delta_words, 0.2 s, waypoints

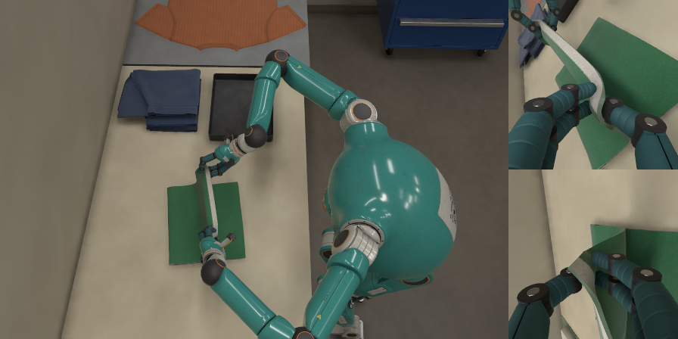R -168 1527 1089, -73 68 -7, 67 74 7, 0, tips 0 -10 147, 12 6 148, -12 5 147. L -130 1525 846, -9 58 81, 61 68 -41, 0, tips 0 8 146, 12 -5 147, -12 -5 148. Base. Camera 1651, 0 81 58, 100 0 0

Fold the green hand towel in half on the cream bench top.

R right 13 down 13 away 1 tipaway 0t500517492i500486493m500490495 L right 13 down 13 away 1 tipnear 2 cw 3 tipleft 5t500484493i500510496m500513494 B500500500
